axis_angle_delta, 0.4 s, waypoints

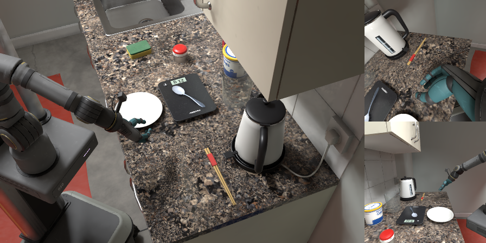R 413 175 136, 8 83 -55, 71 -44 -56, 18, tips 13 24 105, 18 55 106, 3 55 105. Camera 873 -454 1055, -30 58 -76, 91 42 -4

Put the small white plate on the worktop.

position: -6.5 2.4 -5.4; rotation: -0.44 0.90 -0.06 30.2; thumb: 0.0 0.0 0.0; index: 0.0 0.0 -0.1; middle: 0.0 0.0 0.0
